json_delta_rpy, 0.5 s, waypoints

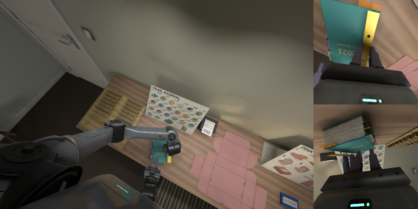R 157 13 102, 78 25 -58, -30 95 0, 24. L 267 -43 92, 0 0 -100, 47 -88 0, 24. Base. Head 29 68. Camera 210 27 982, 33 18 -93, 48 -88 0

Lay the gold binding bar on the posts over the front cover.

{"right": {"position": {"x": -0.2, "y": 0.5, "z": 0.0}}, "left": {"position": {"x": 3.8, "y": -5.4, "z": -12.1}, "rotation": {"roll": -0.1, "pitch": -0.1, "yaw": 0.0}, "grip": 0.17}}
